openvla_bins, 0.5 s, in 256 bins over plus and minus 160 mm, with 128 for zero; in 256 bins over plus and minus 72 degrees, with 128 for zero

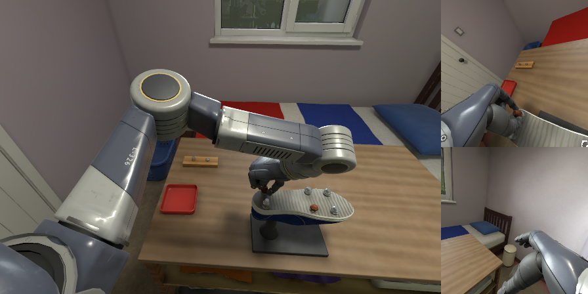R 565 215 149, 15 23 96, 87 -49 -2, 96, tips 15 -12 123, 21 106 124, 4 106 125, -13 107 122, -28 104 102. L 119 111 560, 0 77 63, 75 42 -51, 5, tips 16 -32 124, 16 -59 126, 7 -45 62, -10 -42 56, -22 -41 51. Base. Head 22 39. Camera 636, 0 -78 -63

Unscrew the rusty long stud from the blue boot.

128 128 128 128 128 128 255 128 128 128 128 128 128 128 128 128 128 128 128 128 128 128 128 127 128 128 150 146 35 127 138 129 127 117 130 128 128 130 128 128 129 128 128 129 128 128 128 128 128
